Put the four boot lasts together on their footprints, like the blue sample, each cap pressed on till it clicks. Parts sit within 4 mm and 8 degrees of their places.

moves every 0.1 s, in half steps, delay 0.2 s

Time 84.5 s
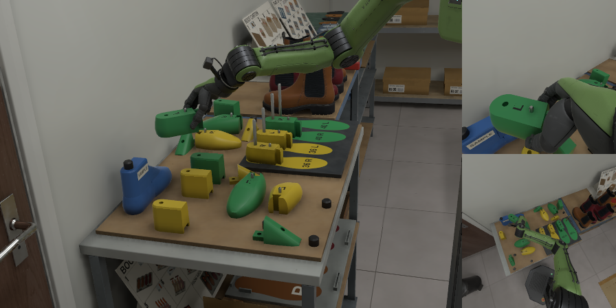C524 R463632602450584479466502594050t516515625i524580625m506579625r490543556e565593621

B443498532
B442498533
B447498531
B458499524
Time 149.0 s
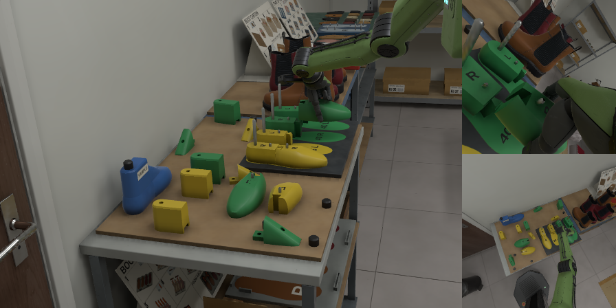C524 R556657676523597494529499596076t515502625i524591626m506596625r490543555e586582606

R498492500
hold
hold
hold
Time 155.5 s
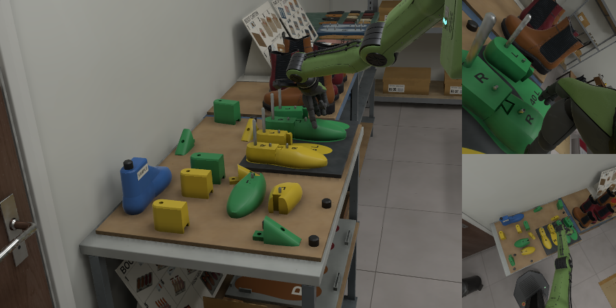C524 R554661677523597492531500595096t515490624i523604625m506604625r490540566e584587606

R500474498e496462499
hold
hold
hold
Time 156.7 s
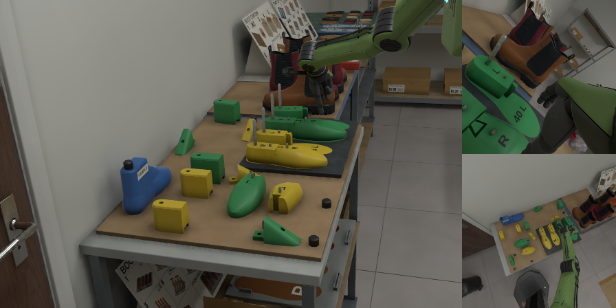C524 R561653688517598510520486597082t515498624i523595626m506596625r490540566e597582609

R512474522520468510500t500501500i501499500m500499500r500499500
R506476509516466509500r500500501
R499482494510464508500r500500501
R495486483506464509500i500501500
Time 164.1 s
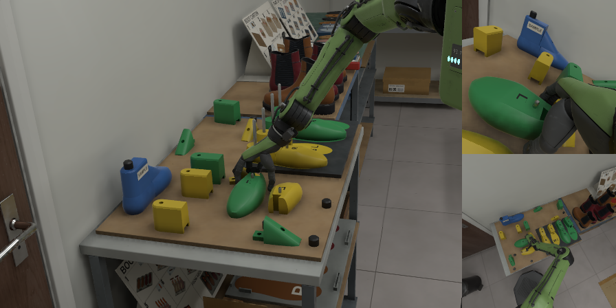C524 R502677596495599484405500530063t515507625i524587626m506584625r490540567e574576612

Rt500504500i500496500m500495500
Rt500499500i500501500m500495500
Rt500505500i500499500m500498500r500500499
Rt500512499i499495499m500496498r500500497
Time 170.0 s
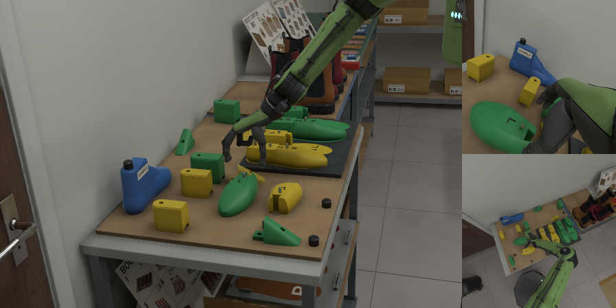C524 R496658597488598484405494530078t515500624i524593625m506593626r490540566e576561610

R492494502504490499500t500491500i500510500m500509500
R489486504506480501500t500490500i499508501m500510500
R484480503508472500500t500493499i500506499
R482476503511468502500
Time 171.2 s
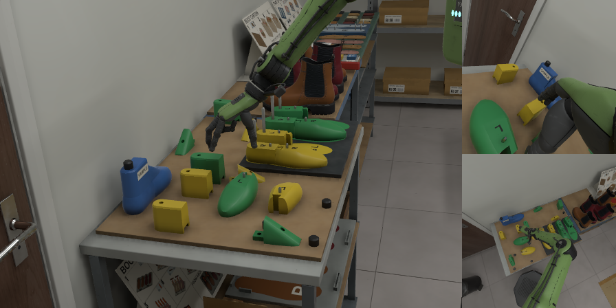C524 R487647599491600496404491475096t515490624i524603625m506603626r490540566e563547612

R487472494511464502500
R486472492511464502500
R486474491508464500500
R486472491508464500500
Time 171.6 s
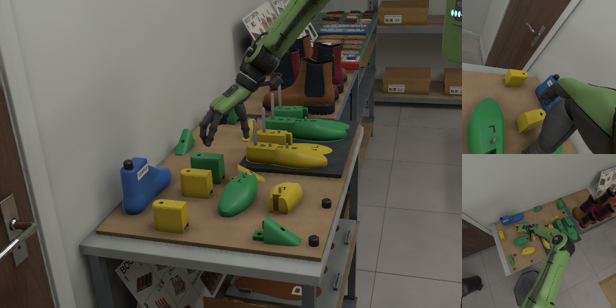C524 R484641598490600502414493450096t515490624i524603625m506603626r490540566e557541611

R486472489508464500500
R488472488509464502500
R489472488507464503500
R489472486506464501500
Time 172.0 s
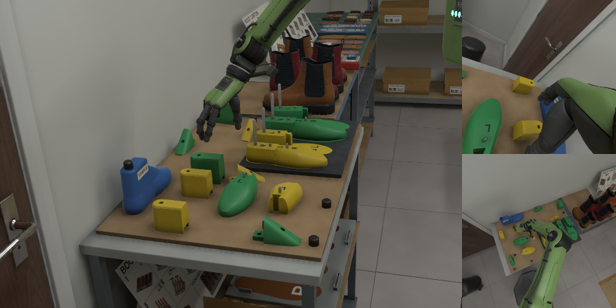C524 R481635596488599506432496427096t515490624i524603625m506603626r490540566e550535608

R489472486506464501500
R489472484506464501500
R490472482506464501500
R490472482506464501500
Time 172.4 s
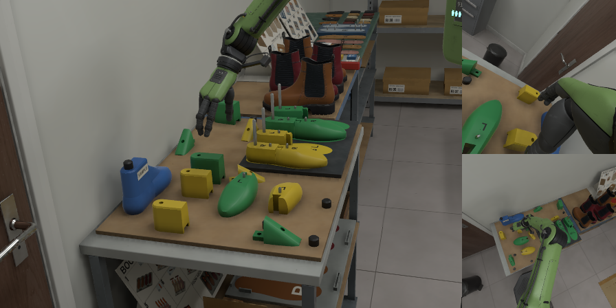C524 R479630593485599507451499413096t515490624i524603625m506603626r490540566e544530605

R492472481504462501500
R494472481504462501500
R494470479504464499500
R493470477502464500500
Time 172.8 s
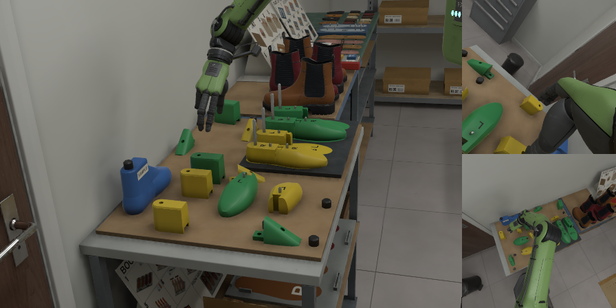C524 R477624589483598507476502403096t515490624i524603625m506603626r490540566e538525601

R495472476502464500500
R497472476502462500500
R497470474502462500500
R495470474500464500500
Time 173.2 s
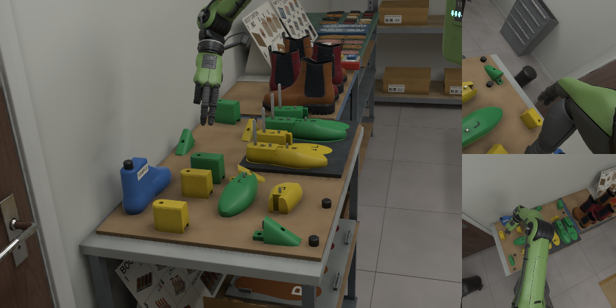C524 R476618585481598504503504400096t515490624i524603625m506603626r490540566e532521595

R497472474500464498500
R499470472500464498500
R498470470498462498500
R500470469498462498500
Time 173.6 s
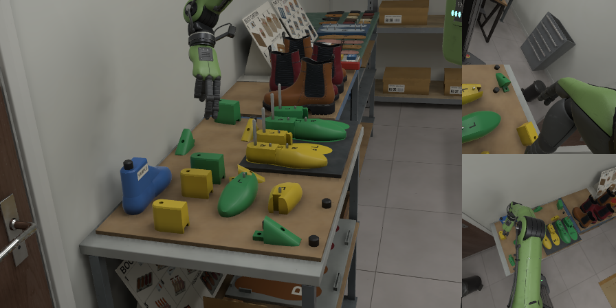C524 R475612579482598499530504405096t515490624i524603625m506603626r490540566e526518589

R503470471497464496500
R503472471497466496500
R501478475497472496500
R501484484498482498500
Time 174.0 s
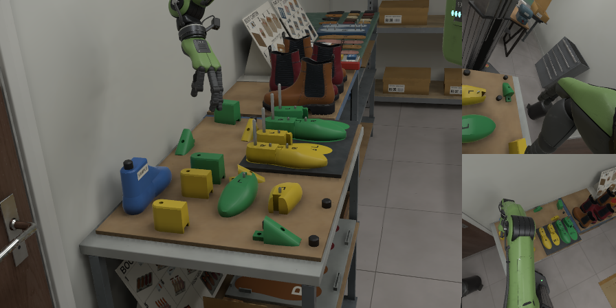C524 R475606573485598492554502416096t515490624i524603625m506603626r490540566e521515582

R502492491498492498500
hold
hold
R500500500500500500500
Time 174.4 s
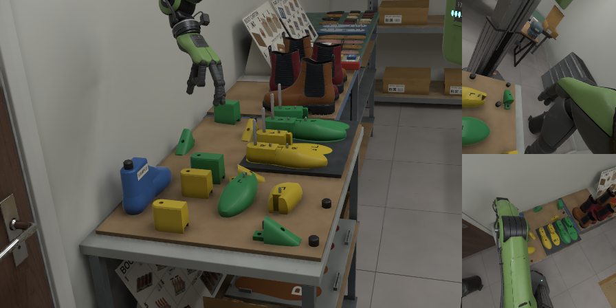C524 R475603569487599489563500423096t515490624i524603625m506603626r490540566e520514580

hold
B500500505
B500500515
B500500528
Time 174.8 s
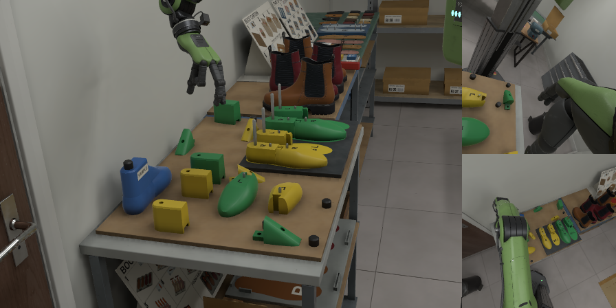C524 R475603569487599489564500423096t515490624i524603625m506603626r490540566e519514579

R499500496 B500500539
B500500548
B500500557
R499498496 B500500565
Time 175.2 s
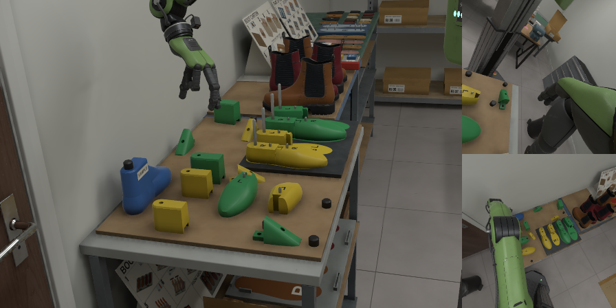C524 R470603557488598488570500428096t515490624i524603625m506603626r490540566e512514569

R499498496500498500500 B500500571
B500500576
B500500579
B500500582
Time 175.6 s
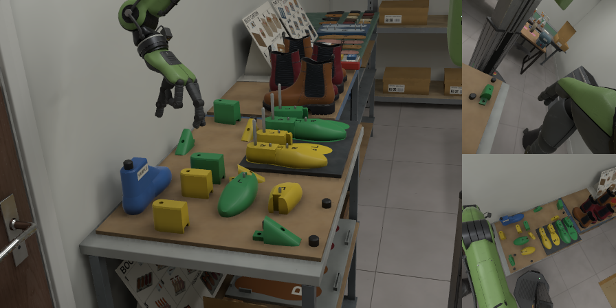C524 R461603526490598486583500444096t515490624i524603625m506603626r490540566e500514545

B500500582
R502500500 B500500581
B500500578
B500500574
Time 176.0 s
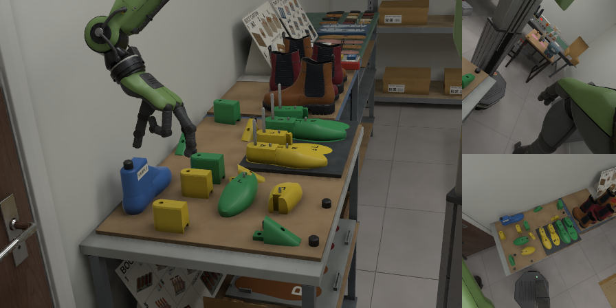C524 R460603487494599484594500465096t515490624i524603625m506603626r490540566e493514515

B500500568
B500500561
R500500502 B500500552
B500500542
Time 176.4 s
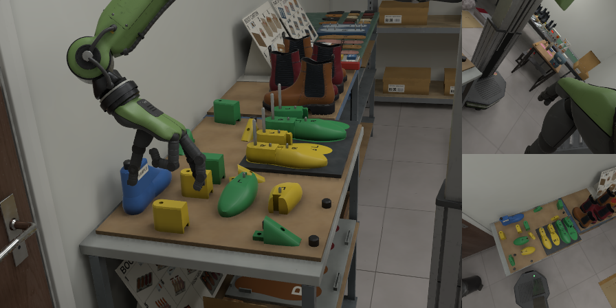C524 R466603454497599483599500486096t515490624i524603625m506603626r490540566e492514489

R498500502 B500500532
B500500521
R498500502 B500500510
R499500504500502500500 B496500502
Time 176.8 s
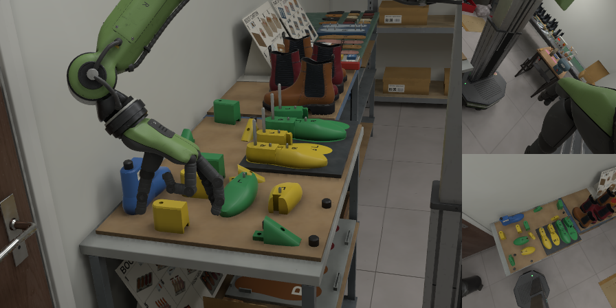C524 R472603436499599483600500497096t515490624i524603625m506603626r490540566e494514476

B489500499
B479500499
B469500499
B459500499
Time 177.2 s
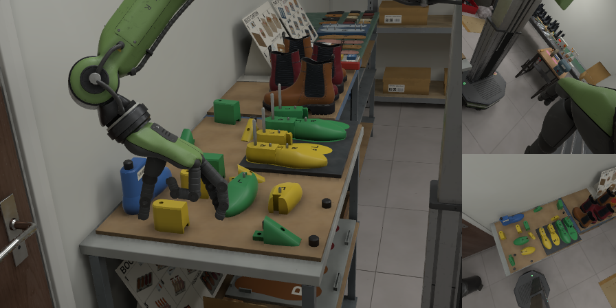C524 R473604437500599483600500497096t515490624i524603625m506603626r490540566e495514480

B451500499
B444500499
B439500499
B434500499
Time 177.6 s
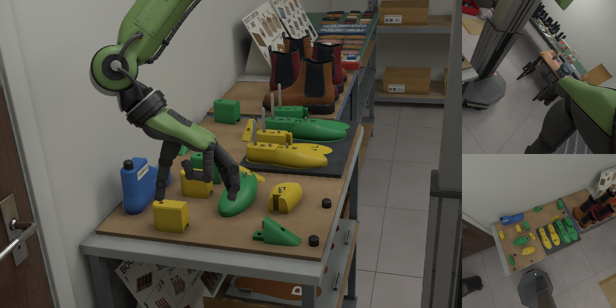C524 R480603458500599483600500497096t515490624i524603625m506603626r490540566e501514499

B431500499
B429500499
B428500498
B429500498
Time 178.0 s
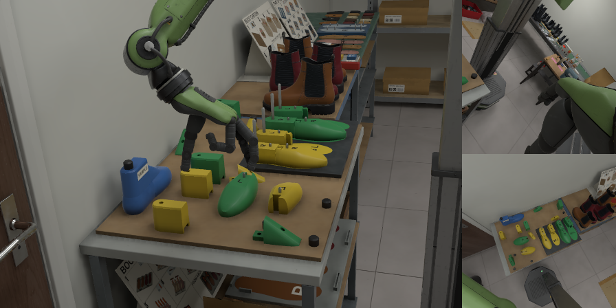C524 R488603482499599483600500497096t515490624i524603625m506603626r490540566e510514526

B431500499
B436500499
B441500499
B447500499
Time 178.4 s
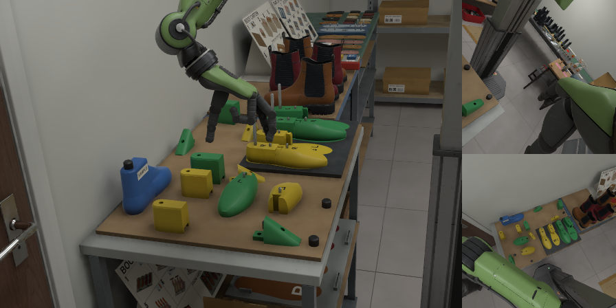C524 R497603511499599483600500496096t515490624i524603625m506603626r490540566e520514554

B454500499
B463500499
R499500496 B472500499
B481500500
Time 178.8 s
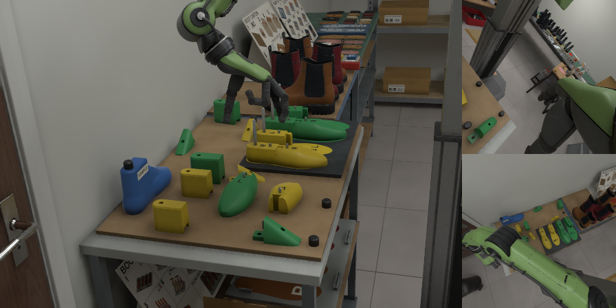C524 R504603532499598483600500496096t515490624i524603625m506603626r490540566e526514573

hold
B498500493
B501500478
R498502498 B500500459
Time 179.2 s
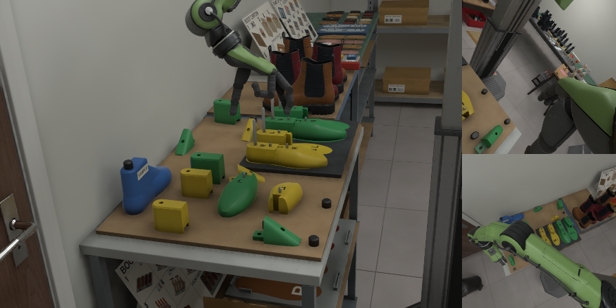C524 R506603539499598483600500496096t515490624i524603625m506603626r490540566e528514579

B500500445
R500498512 B500500436
B500500434
B500500437
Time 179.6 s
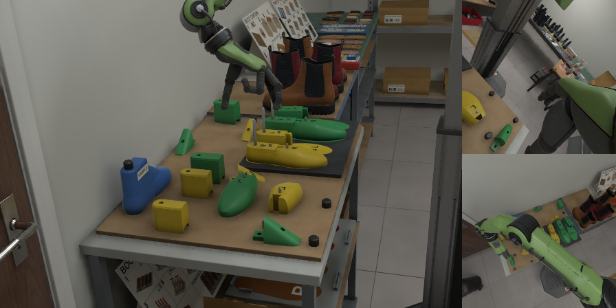C524 R499603557497599483599500484096t515490624i524603625m506603626r490540566e526514597

B500500447
B500500463
R501500496 B500500481
hold
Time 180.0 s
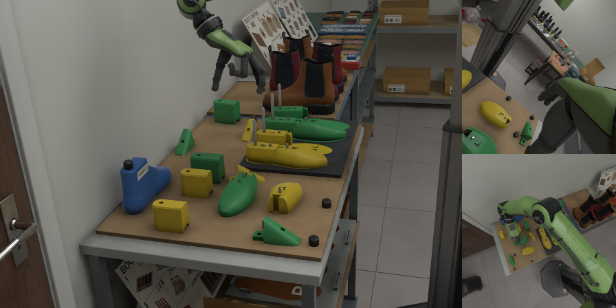C524 R494603586494599484594500466096t515490624i524603625m506603626r490540566e527514618

R501498494
hold
hold
hold
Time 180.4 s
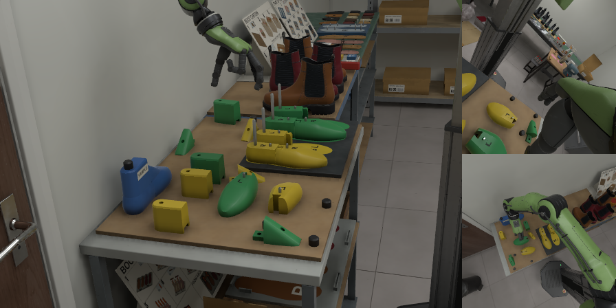C524 R493603587494599484594500465096t515490624i524603625m506603626r490540566e527514619

hold
hold
hold
R497486494500498500500
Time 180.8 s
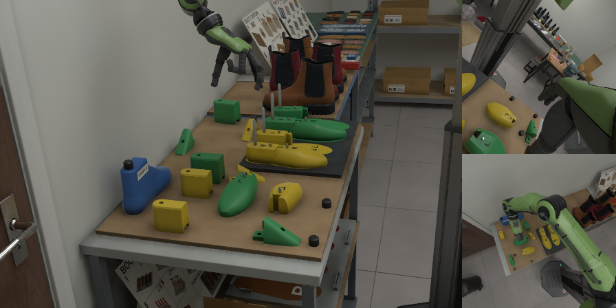C524 R494603587494599484594500465096t515490624i524603625m506603626r490540566e527514618

R492472489
R489466488500496500500
R492466489
R489466488500496500500
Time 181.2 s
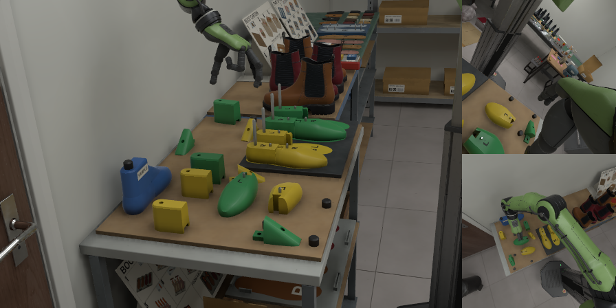C524 R492599586494599484594500466096t515490624i524603625m506603626r490540566e527513617

R492468489
R495480493500498500500
hold
hold
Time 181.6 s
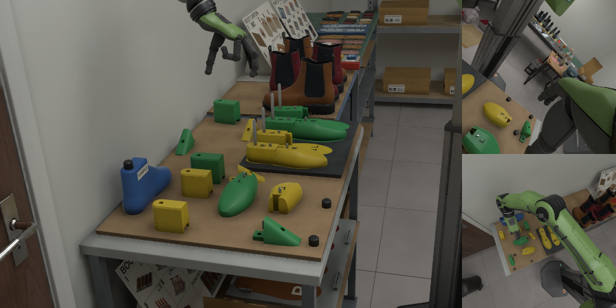C524 R490593584495599484595500468096t515490624i524603625m506603626r490540566e527511615

hold
hold
R502506500e500506500
R502514500e500516500
R500524500e500524500
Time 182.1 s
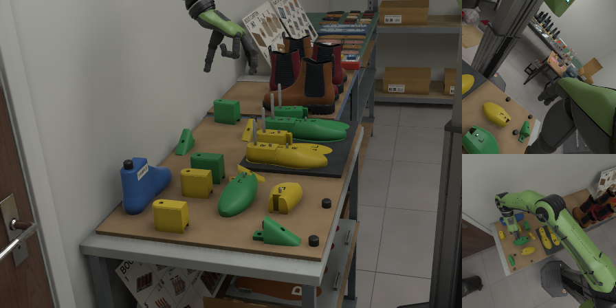C524 R490593584495599484595500469096t515490624i524603625m506603626r490540566e527511615

R498530500e500530500
R500536498e500536500
R500542498e500542500
R500548498e500546500
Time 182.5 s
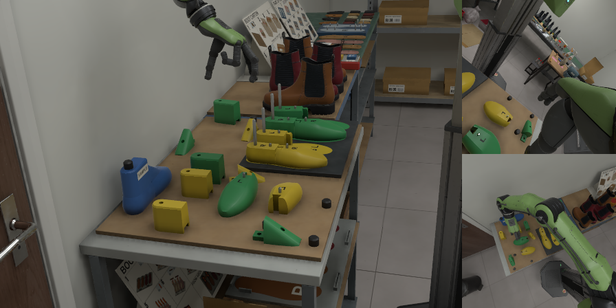C524 R490599584495599484595500469096t515490624i524603625m506603626r490540566e527518615

R500554500e500548500
R500556500e500548500
R500552500e500548500
R500550498e500546500
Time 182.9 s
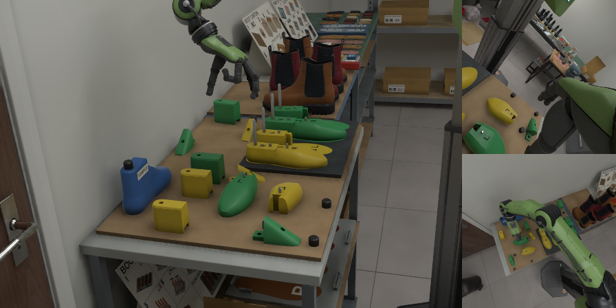C524 R491610584494599484595500469096t515490624i524603625m506603626r490540566e527528615

R500546498e500546500
R500548498e500546500
R498546498e500546500
R498548500e500546500
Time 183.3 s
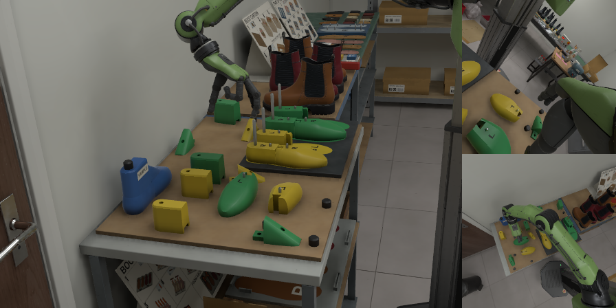C524 R491622584494599484595501469096t515490624i524603625m506603626r490540566e527538615

R498546500e500546500
R500548498e500546500
R500546498e500546500
R500548498e500546500
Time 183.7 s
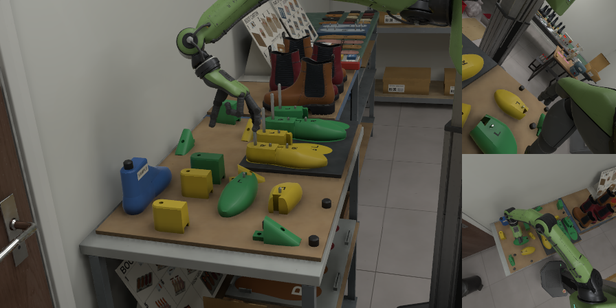C524 R490631584494599484595501469096t515490624i524603625m506603626r490540566e527548615

R500544498e500546500
R500546500e500546500
R498546500e500546500
R498548500e500546500
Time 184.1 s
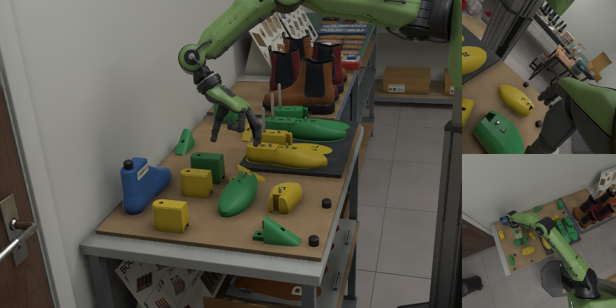C524 R491640584494599484595501469096t515490624i524603625m506603626r490540566e527558615

R500546498e500546500
R500550498e500546500
R500548498e500546500
R500548500e500546500
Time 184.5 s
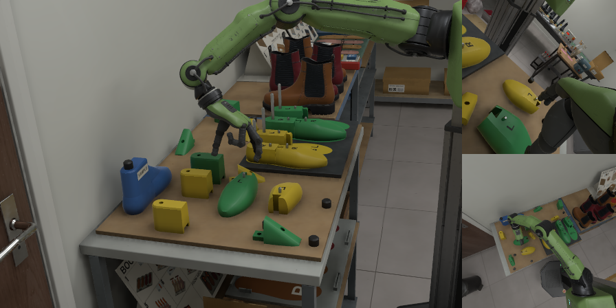C524 R491652584494599484595501469096t515490624i524603625m506603626r490540566e527568615

R500546498e500546500
R500546498e500546500
R498548498e500546500
R498548500e500546500
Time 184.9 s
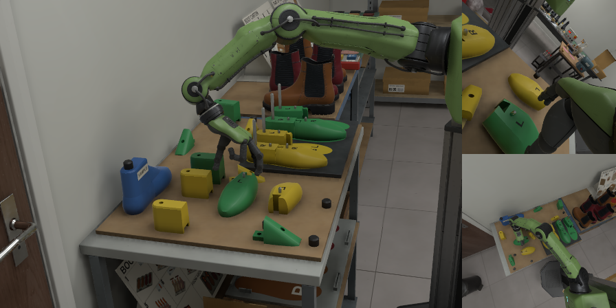C524 R491660584494599484595501469096t515490624i524603625m506603626r490540566e527578615

R500548500e500546500
R500546500e500546500
R500542498e500544500
R500536498e500544500
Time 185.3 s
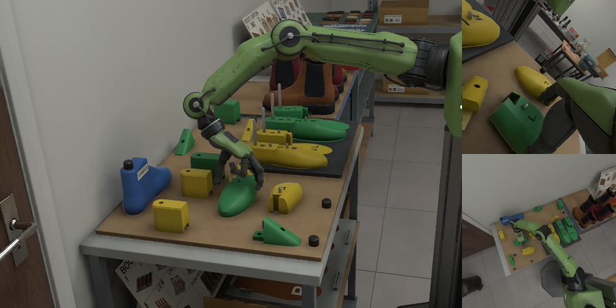C524 R491672584494599484595500469096t515490624i524603625m506603626r490540566e527588615

R500530498e500536500
R500522500e500526500
R500514500e500514500
hold
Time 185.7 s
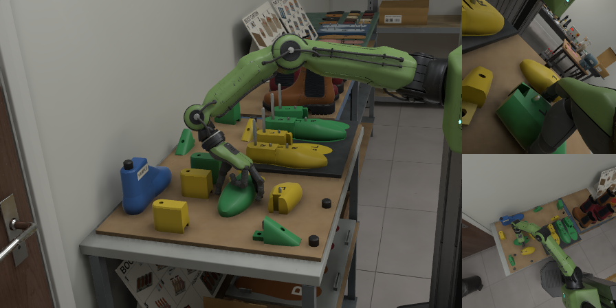C524 R490677583495599484595500469096t515490624i524603625m506603626r490540566e527596615

hold
hold
hold
Rt500511501i500492500m500493500
Rt500515501i500488500m500489500
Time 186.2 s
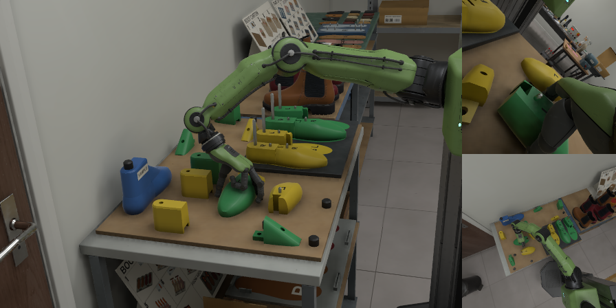C524 R490677583495599484595500469096t515490624i524603625m506603626r490540566e527596615

Rt500513501i500489500m500489500
Rt500501500i500494500m500499500
Rt501516501i499494501m500493500r500500499
Rt502536498i499485501m500484499r500500497
Rt503553491i498476500m500475497
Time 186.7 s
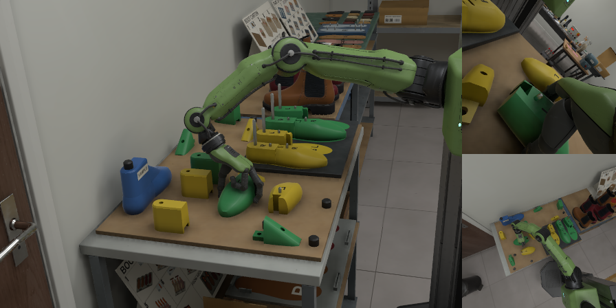C524 R490678583495599484595500469080t515499624i524593625m506596626r490540566e527596615

Rt503550491i498475500r500500497
Rt503550490i498473499m500473496r500500497
Rr500500497
Rr500500497
hold
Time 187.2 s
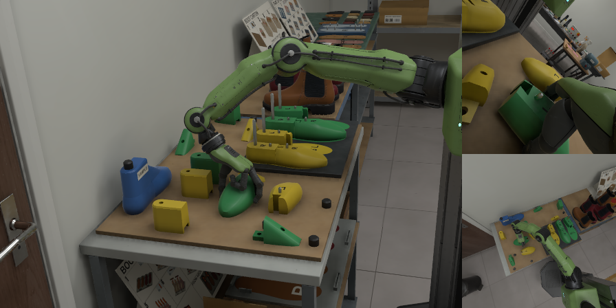C524 R490678583494599484595500469076t515503625i524593626m506596625r490540562e527596615

Rr500501497
R500496502
R500484502e500482502
R502466502r500501499e500466502
